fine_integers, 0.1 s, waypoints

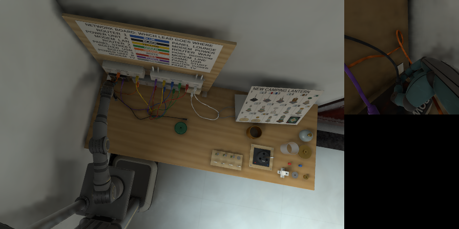R 721 149 71, 68 -32 -66, 4 91 -41, 2, tips 16 28 91, 16 48 92, 6 37 53. Base. Camera 323 -300 1356, 19 2 -98, 18 -98 1
72135,14892,7083,-1452,23453,-5180,210,1564,2792,9054,1571,4775,9214,559,3749,5294,0,0,0

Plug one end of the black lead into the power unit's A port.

72554,14789,7157,-1489,23441,-5149,58,1805,5135,7506,2075,2578,7414,557,3641,5367,1,107,0
